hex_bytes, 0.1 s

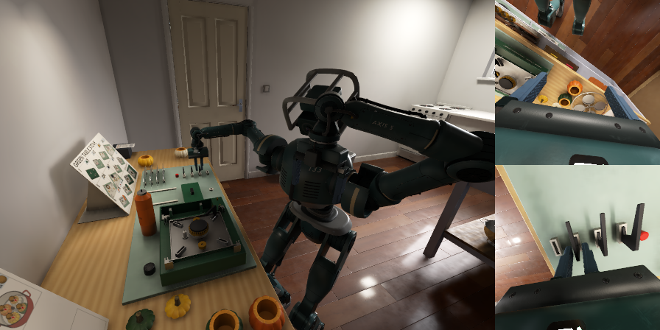R -268 563 1167, 1 100 0, -94 1 -34, 18. L 182 291 498, 0 100 0, 67 0 -74, 110. Base. Camera 618, 1 42 91, 100 -2 0

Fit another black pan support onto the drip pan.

800800800800800800FEE800800800800800800000800800800
